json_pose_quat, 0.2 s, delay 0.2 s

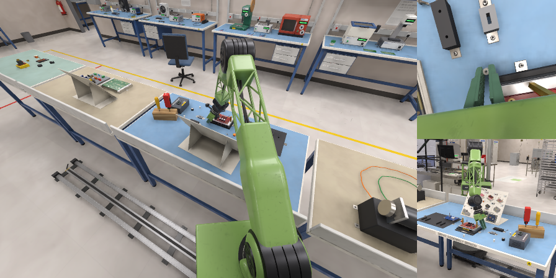R 986 120 1, 23 36 -90, 84 -54 0, 11. Base. Camera 19 189 852, 67 -5 -74, -8 -100 0
{"arm": {"position": [0.986, 0.120, 0.001], "rotation": [0.104, -0.856, -0.469, -0.192], "gripper": 0.011}, "base": [0.000, 0.000, 0.000]}

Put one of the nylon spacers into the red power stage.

{"arm": {"position": [0.986, 0.114, 0.066], "rotation": [0.103, -0.863, -0.457, -0.191], "gripper": 0.000}}
